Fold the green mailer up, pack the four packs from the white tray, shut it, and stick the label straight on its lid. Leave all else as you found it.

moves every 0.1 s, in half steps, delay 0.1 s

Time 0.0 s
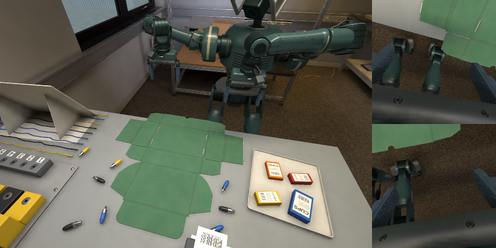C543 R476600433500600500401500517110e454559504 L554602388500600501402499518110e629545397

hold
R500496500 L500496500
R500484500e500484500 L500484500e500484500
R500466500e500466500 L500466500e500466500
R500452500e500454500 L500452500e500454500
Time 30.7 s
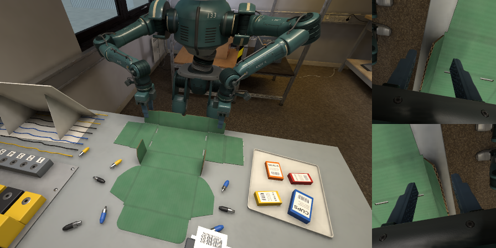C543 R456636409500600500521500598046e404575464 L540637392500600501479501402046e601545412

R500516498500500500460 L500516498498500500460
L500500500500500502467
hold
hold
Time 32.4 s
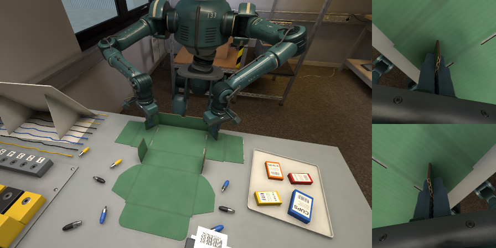C543 R460640396500600500421500561002e413573454 L531641382500600502403501476002e591551409

R541502475500388500500 L453502493494610501500e461506492
R545502485498388500500e529490475 L454502503494612501500
R544504497500390500500 L459502515494612503500
R545504507500388500500 L462502522496612502500
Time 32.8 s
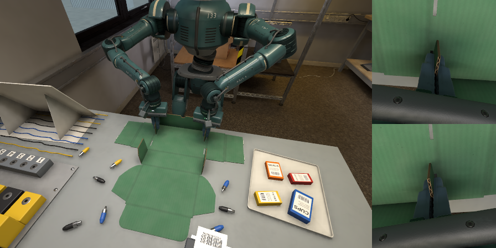C543 R469640393499600500401499486002e420571448 L521641383502600501415501552002e583552407

R540504518500388500500 L469502530496612502500
R535504524500394500500 L476502533498606504500e498500500
R520504518502432498500 L488502521498570504500
R503502506502480498500 L498502504500520504500
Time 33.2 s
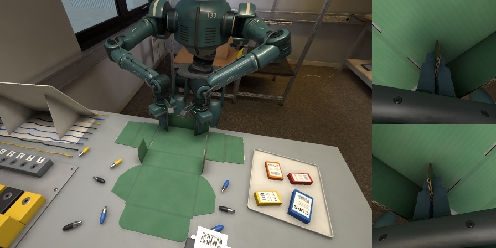C543 R476640397499600500432499427002e422571447 L516641389503600500467501594002e580553407

R483502490502542496500e493500505 L512502483501458506500
R465502480500590496500e489502507 L522500467501412506500
R456502481500612496500e483506512 L532500464501388506500
R450502488500616496500e478508517 L539502467501384506500
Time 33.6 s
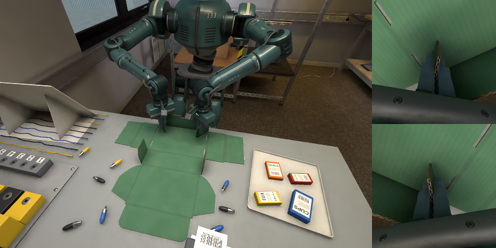C543 R471640394499600500405499469002e421571447 L519641384502600500425501567002e582553407

R452504499500612498500e472508521 L542502479500388504500
R455504507500604498524e470508523 L543502487500396504524
R469504510500574498500e476504519 L530502495500428504500
R483502506500542498500e485500512 L516500498500462502500
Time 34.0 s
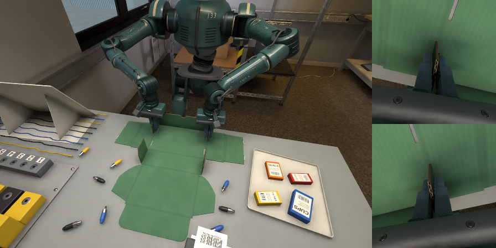C543 R463640394500600500407500537014e416572451 L527641381500600501400500503016e588552408

R494496503e494500505 L506498501500486500500
R498490500500504500500 L502492500500496500500
R500476500 L500474500
R500460500 L500458500
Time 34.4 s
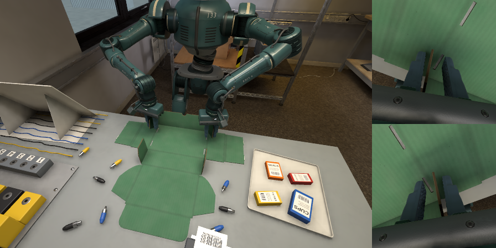C543 R462637394500600500410500543026e415572452 L528638381500600500400500496026e589550409

R500468500 L500468500
R500486500
L500500500
hold
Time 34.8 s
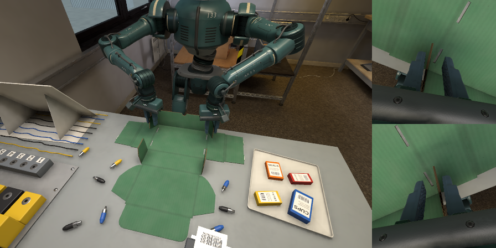C543 R462634394500600500410500543026e414570452 L528635381500600501400500496026e590548409

R498494500 L502494500
R483464496500492500500 L513464490500508500500
R463438494500482500540 L530438480500518500540
R439450493500478500540 L553450470500522500540e540476514
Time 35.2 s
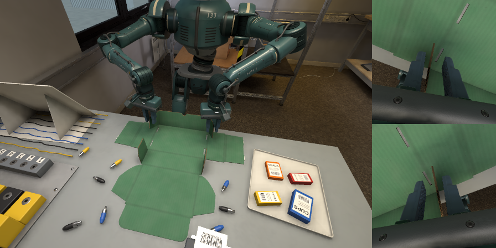C543 R458627394500600500408500538028e412567453 L531628379500600501400500502026e594546410

R423484493500478500540 L568486462500522500540e544492515
R410520490500478498533 L579520455500522502534
R407542492500480496500 L583542454500520504500
R409568496497488494500e475520531 L582566458501512506500
